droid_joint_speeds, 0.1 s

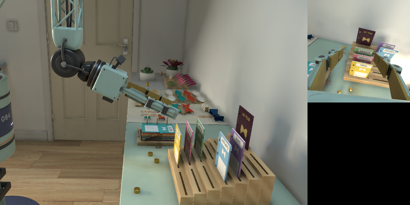R joints 31 45 136 -32 -68 -6, 792 -262 199, 92 2 -40, 6 -100 8, 107. Torso joints 149. Base. Camera 701 -1068 466, 5 95 -30, 100 -4 6

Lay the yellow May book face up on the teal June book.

[0.15, 0.47, -0.11, -0.14, -0.72, -0.01, 0.39, 0.000, 0.000, 0.000, 0.00]
